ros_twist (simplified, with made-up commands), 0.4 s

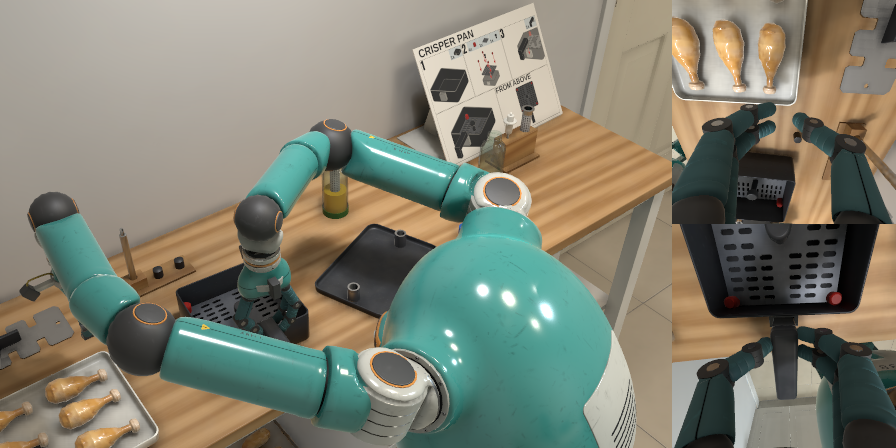R 358 96 108, 0 1 -100, -49 -87 -1, 23, tips 0 -20 144, 12 21 145, -12 20 146. L 630 245 120, 0 0 -100, 91 -42 -1, 18, tips 0 18 146, 12 -17 146, -12 -17 146. Base. Camera -196 838 1068, 38 -68 -63, -88 -48 -2

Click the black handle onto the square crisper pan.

right_twist: {linear: {x: 0.000, y: -0.001, z: -0.033}, angular: {x: 0.00, y: 0.00, z: 0.00}}
right_gripper: {position: 0.009}
right_thumb: {thumb_x: 0.000, thumb_y: 0.000, thumb_z: 0.000}
right_index: {index_x: 0.000, index_y: 0.000, index_z: 0.000}
right_middle: {middle_x: 0.000, middle_y: 0.000, middle_z: 0.000}
left_twist: {linear: {x: 0.000, y: 0.000, z: 0.000}, angular: {x: 0.00, y: 0.00, z: 0.00}}
left_gripper: {position: 0.018}
left_thumb: {thumb_x: 0.000, thumb_y: 0.000, thumb_z: 0.000}
left_index: {index_x: 0.000, index_y: 0.000, index_z: 0.000}
left_middle: {middle_x: 0.000, middle_y: 0.000, middle_z: 0.000}
cmd_vel: {linear: {x: 0.000, y: 0.000}, angular: {z: 0.000}}
